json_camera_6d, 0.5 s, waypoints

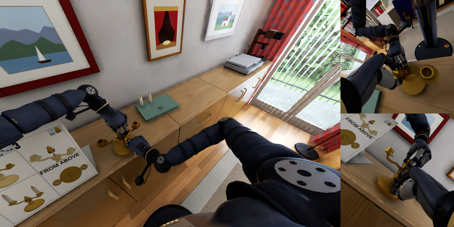R -206 175 592, -54 25 80, -59 -79 -16, 2, tips 15 39 123, 23 56 125, 7 56 125, -10 40 66, -21 39 60. L -247 97 559, -2 71 71, -92 -28 26, 19, tips 15 -29 124, 24 -65 125, 6 -62 125, -10 -41 60, -21 -40 54. Base. Camera 587, 2 -71 -71
{"right": {"position": [-0.206, 0.175, 0.592], "rotation": [-0.596, 0.559, -0.575, -0.592, -0.791, -0.156], "gripper": 0.002, "thumb": [0.015, 0.039, 0.123], "index": [0.023, 0.056, 0.125], "middle": [0.007, 0.056, 0.125], "ring": [-0.010, 0.040, 0.066], "little": [-0.021, 0.039, 0.060]}, "left": {"position": [-0.247, 0.097, 0.559], "rotation": [-0.380, 0.647, -0.661, -0.925, -0.281, 0.256], "gripper": 0.019, "thumb": [0.015, -0.029, 0.124], "index": [0.024, -0.065, 0.125], "middle": [0.006, -0.062, 0.125], "ring": [-0.010, -0.041, 0.060], "little": [-0.021, -0.040, 0.054]}, "base": [0.000, 0.000, 0.000]}

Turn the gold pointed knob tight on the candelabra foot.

{"right": {"position": [-0.206, 0.182, 0.598], "rotation": [-0.596, 0.560, -0.576, -0.600, -0.787, -0.144], "gripper": 0.024, "thumb": [0.016, 0.017, 0.127], "index": [0.023, 0.055, 0.125], "middle": [0.007, 0.056, 0.125], "ring": [-0.010, 0.040, 0.066], "little": [-0.021, 0.039, 0.060]}, "left": {"position": [-0.246, 0.097, 0.559], "rotation": [-0.913, 0.274, -0.302, -0.408, -0.641, 0.650], "gripper": 0.004, "thumb": [0.015, -0.035, 0.123], "index": [0.023, -0.061, 0.124], "middle": [0.006, -0.059, 0.124], "ring": [-0.010, -0.043, 0.057], "little": [-0.021, -0.041, 0.052]}, "base": [0.000, 0.000, 0.000]}
